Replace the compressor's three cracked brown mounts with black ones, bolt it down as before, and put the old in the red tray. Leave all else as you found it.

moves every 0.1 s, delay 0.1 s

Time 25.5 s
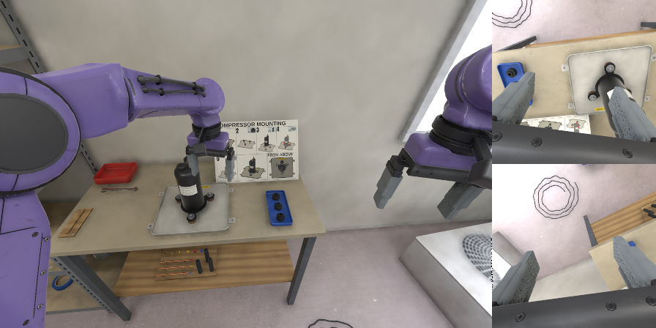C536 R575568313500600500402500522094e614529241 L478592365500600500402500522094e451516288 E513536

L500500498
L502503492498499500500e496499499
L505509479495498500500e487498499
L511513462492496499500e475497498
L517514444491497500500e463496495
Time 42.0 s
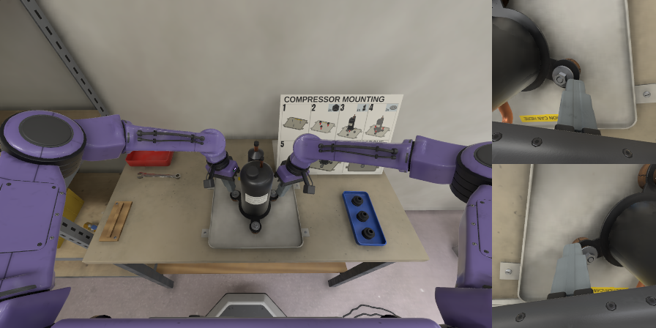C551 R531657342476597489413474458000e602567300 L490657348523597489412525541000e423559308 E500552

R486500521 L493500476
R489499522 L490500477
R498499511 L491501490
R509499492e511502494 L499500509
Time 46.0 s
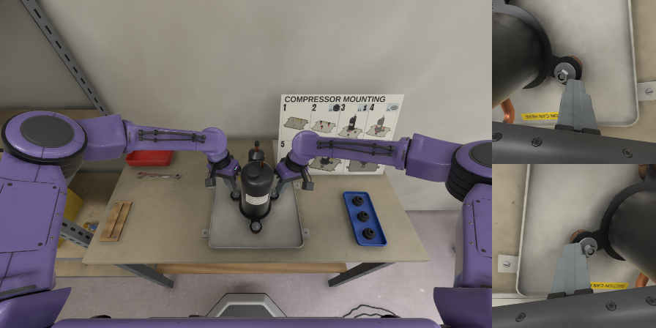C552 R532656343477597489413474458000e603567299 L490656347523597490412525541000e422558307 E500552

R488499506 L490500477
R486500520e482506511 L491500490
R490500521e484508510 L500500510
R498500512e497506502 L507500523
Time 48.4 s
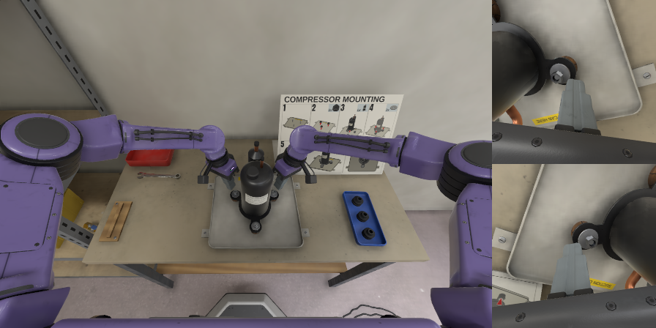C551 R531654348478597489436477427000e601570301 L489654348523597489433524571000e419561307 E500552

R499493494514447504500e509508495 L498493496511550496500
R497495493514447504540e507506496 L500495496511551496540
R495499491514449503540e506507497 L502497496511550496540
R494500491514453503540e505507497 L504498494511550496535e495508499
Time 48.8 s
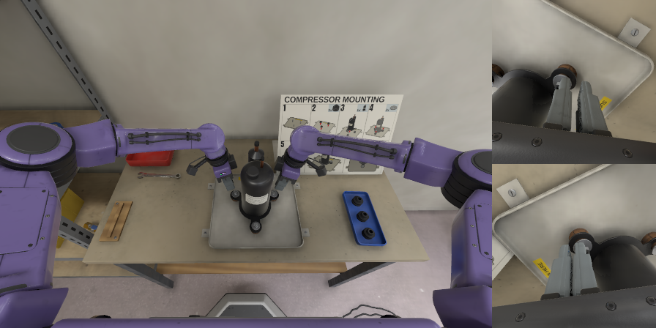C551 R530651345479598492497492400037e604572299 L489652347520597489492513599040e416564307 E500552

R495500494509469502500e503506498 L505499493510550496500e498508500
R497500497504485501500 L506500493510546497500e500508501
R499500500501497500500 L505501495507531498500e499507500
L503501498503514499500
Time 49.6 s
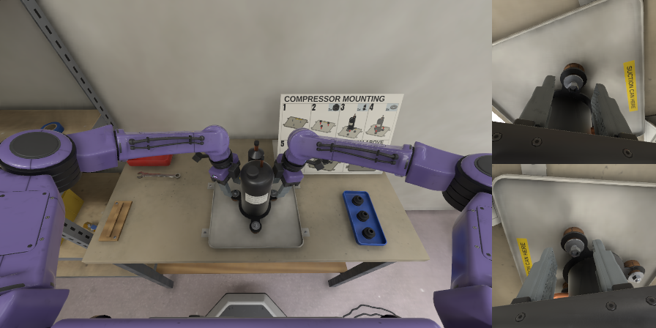C551 R529651344480598495525500403046e605573299 L491651344518598490550500587047e416567307 E500552

R500505500500505500500 L500505501500513500500
R500510499500508500500 L501510501500523500500
R500512499500507500500 L502512501500521500500
R500510499500504500500 L501511500500512500500
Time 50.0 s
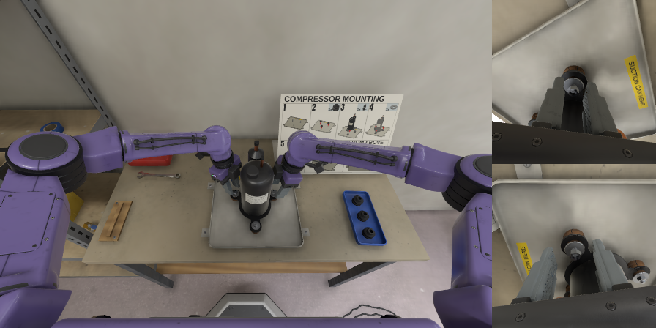C551 R529654344479598496518500402038e605574299 L491654345515598486567500574026e418570308 E500552

R500506500 L500506500
R500502500500500500483 L499503500500500500483
R500500500 L500500500
hold
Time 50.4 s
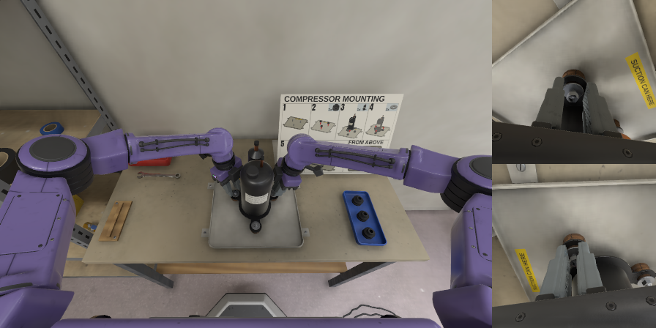C551 R529656344479598497517500401014e605574299 L491656345515598485569500572014e419571308 E500552

hold
R500500500500497500495 L500500500500497500500
R499499501500481500500 L499499498500481500495e491497497
R499498502500462500500e490507506 L498498497500462500500
R498498503500449500500 L498498496501449500500
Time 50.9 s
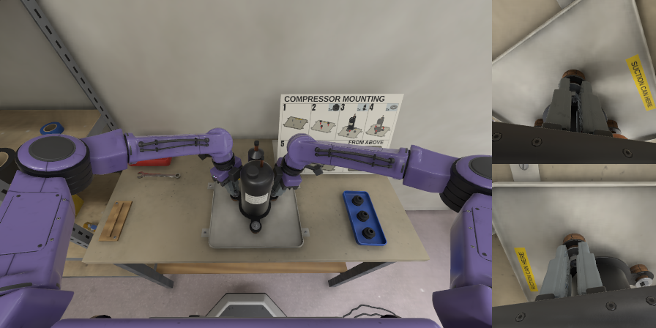C551 R529656344480598494530500405014e603576300 L491656345517598488558500581014e416570307 E500552

R497499503500448500500e483511509 L499499496500448499500
R498498502500464500500 L500498497500464499500
R499497501501483500500 L500497498
R500494500 L500493500
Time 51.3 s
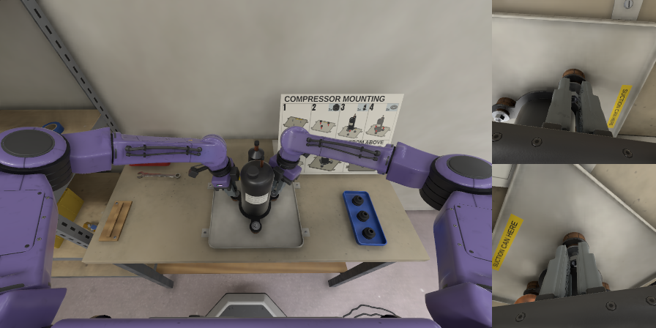C551 R528655345487598484576500435014e598578303 L491655343521598499506500600013e414564306 E500552

R500491500 L500491500
R500492500 L500492500
hold
hold
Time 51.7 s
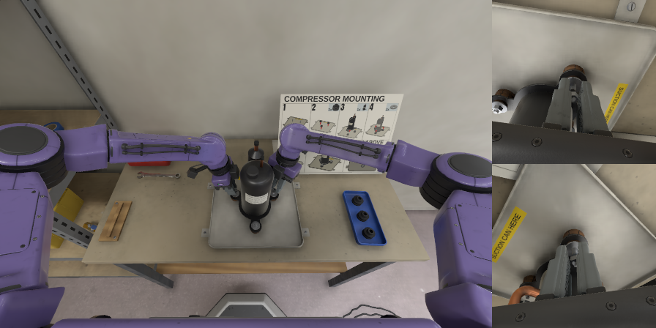C551 R528652345487598484577500436014e598577303 L491652343521598499505500600013e414562306 E500552

hold
R507502490502508497500 L493502490501511504500
R515504478504516495500 L485505479503523508500
R522509467506524493500 L479510470503533510500e492500497
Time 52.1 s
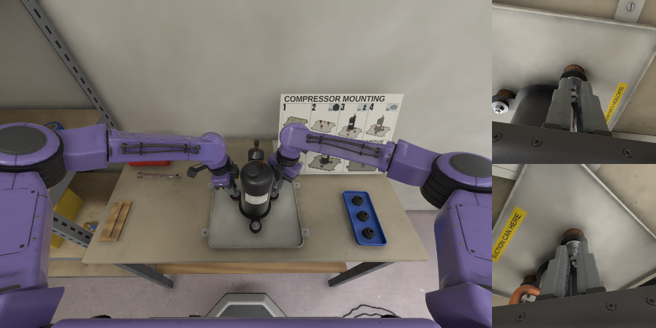C552 R530653343488598486573499432014e602575300 L489653341519598498513499599013e413562305 E500552

R524513464506526493500e528495481 L479514469503534510500e494503498
R518520473504519494500e518502487 L485520477501525508500e499509501
R509524486502510497500e506508495 L493524489
R503523496e499510500 L498521497
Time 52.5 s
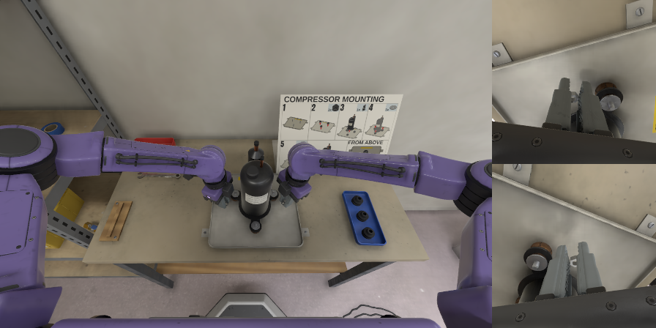C551 R537658333493600496552500414014e609575296 L483659332506600497548500588013e412565306 E500552

R500516500 L500515501500501500500
R500508500 L500507500
hold
hold
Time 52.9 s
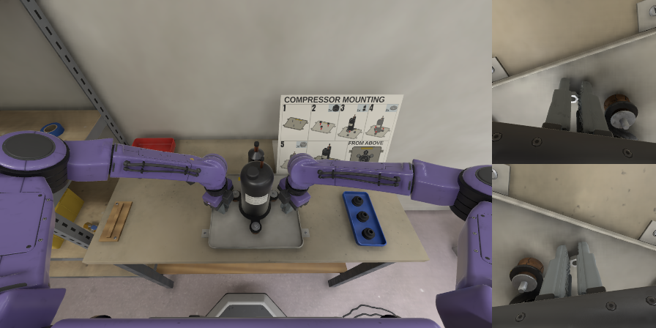C551 R537664332494600496551500414014e608578296 L482664332506600497550500587013e413567305 E500552

L500500500
hold
R500500500500500500513 L500500500500500500513
hold
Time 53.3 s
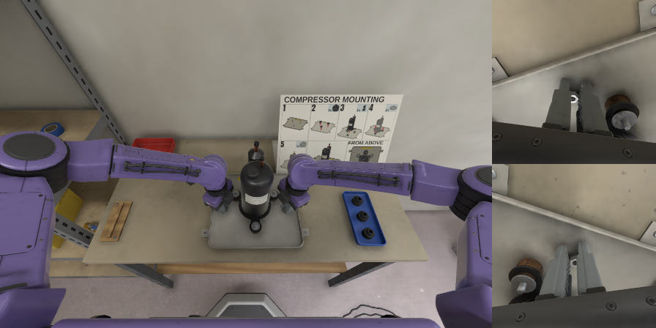C551 R537664332494600496551500414014e608577296 L482665332506600497550500587013e413567305 E500552

hold
hold
hold
hold
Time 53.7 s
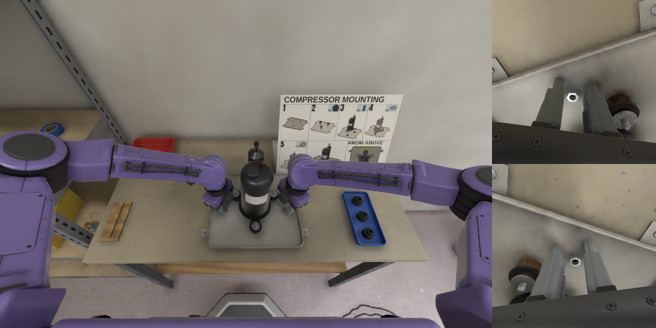C551 R537664332494600496551500414027e608577296 L482665332506600497550500587026e413567305 E500552

R500498500 L500498500
R500489500 L500489500
R499478502 L501478502
R494470510 L506471510500500499500
R487470519499500501514 L513471519499500499514
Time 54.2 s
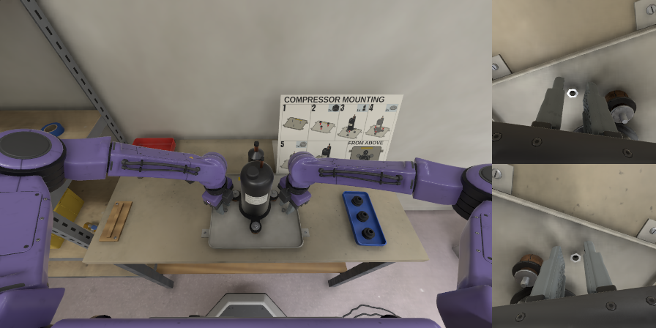C551 R537660332494600497551500414027e609574296 L483660332506600497550500587026e412563305 E500552

R480480528498500502500e479496515 L519480529498500498500e515502506
R478493533498500502500e474505517 L522493533498500498500
R483507525 L516507526
R490514514 L510514514
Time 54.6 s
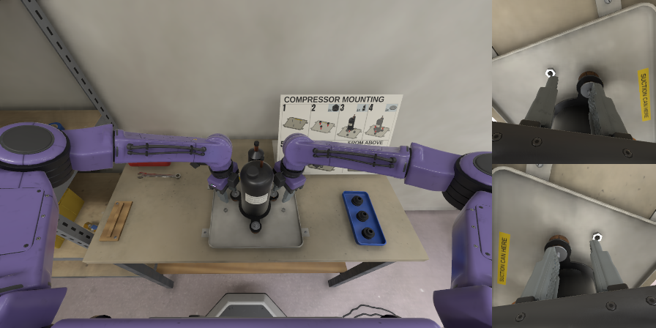C551 R530653342492600494551499414041e601574301 L490653342508600495550501587040e419565308 E500552

R496515504 L503515504
R499511500 L501512500501500499500
R500507500
hold
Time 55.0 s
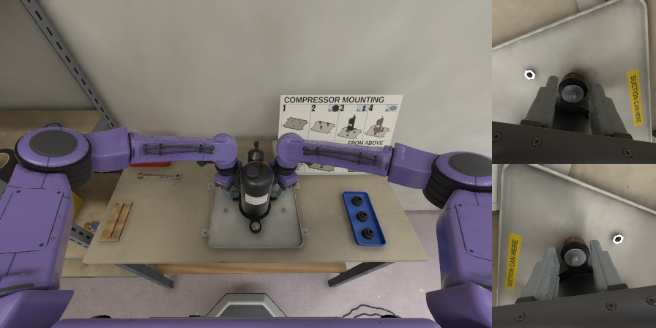C551 R529658345492599494551499414041e598576302 L491659345509599495550500587040e421568309 E500552

hold
hold
R500499499500500500483 L500500499500500500482
hold
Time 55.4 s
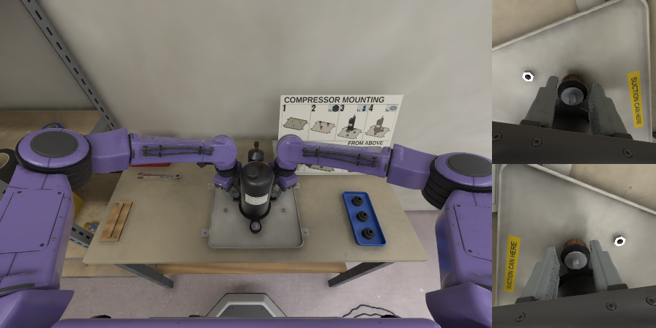C551 R529659345491599495551500414038e598577302 L491659344509599495550500587040e421568308 E500552

hold
hold
R500497500500500500497 L500497500
R500492500 L500492500
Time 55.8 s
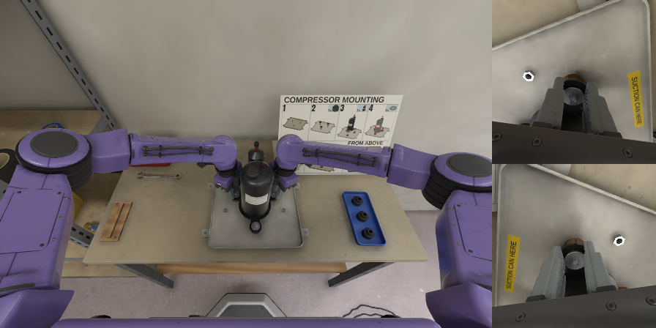C551 R529659345491599495551500414026e599576302 L491659344509599495550500587026e421568308 E500552

R500487500500500500497 L500487500
R500486500500500500497 L500486500
R500489500500500500497 L500489500
R500494500500500500497 L500494500
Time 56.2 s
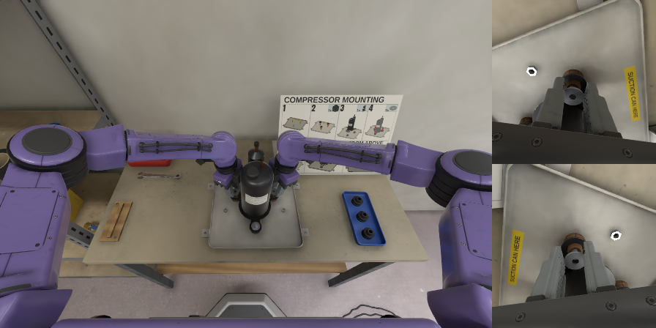C551 R529654345491599495550500414026e599574302 L491654344509599495550500587026e420565308 E500552

R500498500500500500497
R500500500500500500497
R500500500500500500497
R500500500500500500497
R504501505500500500497 L497501505500500501500
R509503515501500498497 L491503515501500502500
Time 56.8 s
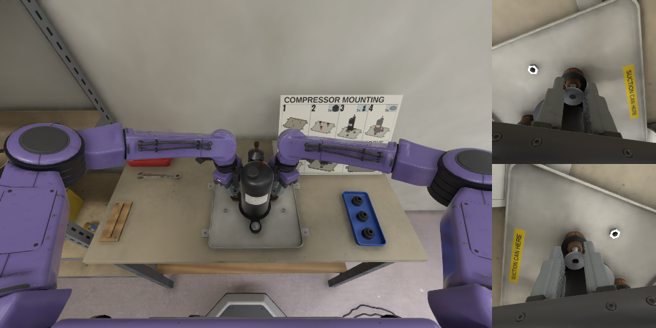C551 R529654345491599495550500414026e599574302 L491654345509599495550500587026e420565308 E500552

R515508525502500496497e495507503 L485507525502500504500e504509502
R518514530503500495497 L481513531503500505500
R515519526503500496497 L484519526
R509521516502500498497 L491522515502500502500
